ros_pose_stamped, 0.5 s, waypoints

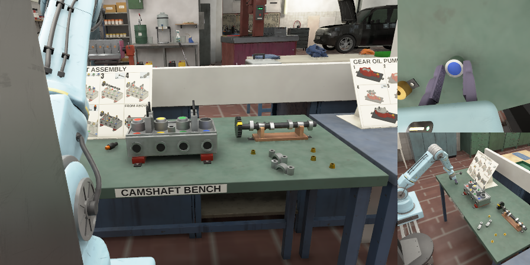R 624 176 36, 40 -11 -91, -27 -96 0, 32. Base. Camera -208 -170 395, 94 -4 -34, -5 -100 -2
pose: {position: {x: 0.6238, y: 0.1765, z: 0.0355}, orientation: {x: 0.969, y: -0.131, z: 0.210, w: 0.027}}
gripper: {position: 0.0325}
base: {forward: 0.0000, left: 0.0000, turn_left: 0.000}

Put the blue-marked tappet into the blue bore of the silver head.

pose: {position: {x: 0.6245, y: 0.1710, z: 0.0629}, orientation: {x: 0.965, y: -0.155, z: 0.209, w: 0.019}}
gripper: {position: 0.0225}
base: {forward: 0.0000, left: 0.0001, turn_left: 0.000}
